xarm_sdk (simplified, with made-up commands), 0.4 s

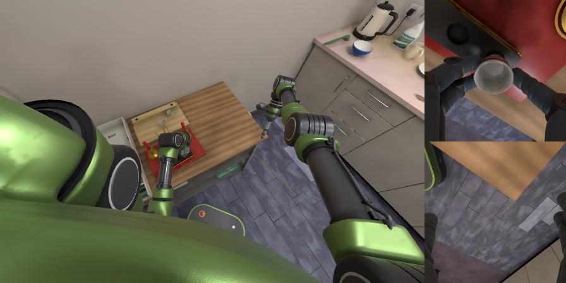R 663 -77 170, 0 0 -100, 100 0 0, 126, tips 0 -75 146, 12 74 147, -12 74 147. L 400 298 89, -1 0 -100, 100 -7 -1, 29, tips 0 23 145, 12 -23 146, -12 -23 147. Base. Camera 94 24 911, 44 17 -88, 35 -94 0
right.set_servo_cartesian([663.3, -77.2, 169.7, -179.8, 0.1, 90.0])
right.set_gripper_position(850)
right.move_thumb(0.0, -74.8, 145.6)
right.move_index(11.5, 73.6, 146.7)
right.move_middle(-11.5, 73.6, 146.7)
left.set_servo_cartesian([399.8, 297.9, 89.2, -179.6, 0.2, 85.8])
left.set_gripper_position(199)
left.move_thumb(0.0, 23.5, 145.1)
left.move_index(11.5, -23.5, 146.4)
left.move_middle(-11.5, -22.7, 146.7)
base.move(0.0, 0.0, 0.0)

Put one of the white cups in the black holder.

right.set_servo_cartesian([663.2, -77.2, 169.7, -179.8, 0.1, 90.0])
left.set_servo_cartesian([399.4, 298.5, 72.0, -179.2, 0.4, 85.8])
left.set_gripper_position(101)
left.move_thumb(0.0, 14.8, 142.3)
left.move_index(11.5, -16.6, 144.5)
left.move_middle(-11.5, -15.0, 144.7)
base.move(-0.1, -0.1, 0.0)
